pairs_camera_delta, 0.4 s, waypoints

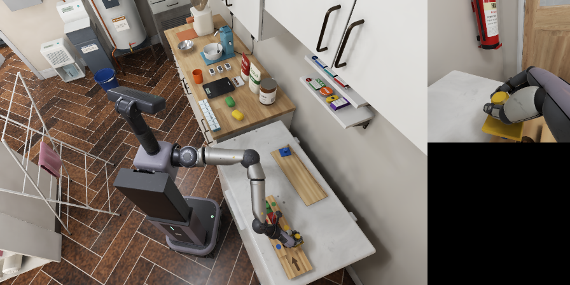R 388 425 1054, 80 1 61, 42 71 -56, 1, tips 13 30 104, 14 50 105, 6 38 53, -9 36 47. Base. Camera 1267, -12 -56 -82

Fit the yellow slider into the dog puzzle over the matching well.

position x=-15 y=+62 z=-12 rotation rx=+0.1 ry=+3.2 rz=+5.6 grip=-1 thumb thumb_x=+0 thumb_y=+7 thumb_z=-2 index index_x=+0 index_y=-4 index_z=-2 middle middle_x=+0 middle_y=+0 middle_z=+0 ring ring_x=+0 ring_y=+0 ring_z=+0 | base forward=+0 left=+0 turn_left=+0.0
